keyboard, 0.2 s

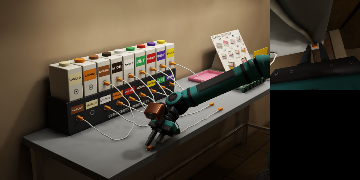R 57 681 1416, -54 59 -60, 75 0 -66, 25. Camera 700, 0 30 95, 100 2 0

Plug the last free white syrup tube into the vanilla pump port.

> x25
